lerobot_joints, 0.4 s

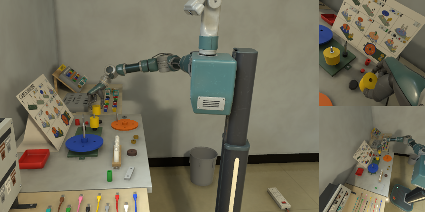R joints 74 59 -85 63 118 -50 -31, 630 -350 906, -10 22 -97, 91 42 1, 24, tips 15 17 124, 15 69 126, 7 43 65, -10 41 57, -21 40 52. Torso joints 708. Base. Camera 134 1171 1456, 8 -94 -32, -99 -10 3
{"j1.pos": 74.0, "j2.pos": 59.3, "j3.pos": -84.8, "j4.pos": 63.1, "j5.pos": 117.6, "j6.pos": -50.3, "j7.pos": -30.7, "grip.pos": 25, "thumb_x.pos": 14.8, "thumb_y.pos": 16.9, "thumb_z.pos": 124.4, "index_x.pos": 15.3, "index_y.pos": 68.9, "index_z.pos": 125.6, "middle_x.pos": 6.7, "middle_y.pos": 43.4, "middle_z.pos": 64.8, "ring_x.pos": -10.0, "ring_y.pos": 41.0, "ring_z.pos": 57.5, "little_x.pos": -21.4, "little_y.pos": 40.4, "little_z.pos": 52.0, "t1.pos": 708.2, "forward.pos": 0.0, "left.pos": 0.0, "turn_left.pos": 0.0}

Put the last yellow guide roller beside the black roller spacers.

{"j1.pos": 80.0, "j2.pos": 52.4, "j3.pos": -83.9, "j4.pos": 64.7, "j5.pos": 116.9, "j6.pos": -59.6, "j7.pos": -32.2, "grip.pos": 10, "thumb_x.pos": 16.0, "thumb_y.pos": 33.7, "thumb_z.pos": 121.5, "index_x.pos": 17.4, "index_y.pos": 52.1, "index_z.pos": 121.4, "middle_x.pos": 6.7, "middle_y.pos": 44.4, "middle_z.pos": 62.8, "ring_x.pos": -10.0, "ring_y.pos": 41.4, "ring_z.pos": 56.8, "little_x.pos": -21.0, "little_y.pos": 40.6, "little_z.pos": 51.8, "t1.pos": 707.6, "forward.pos": -0.1, "left.pos": -0.2, "turn_left.pos": 0.0}
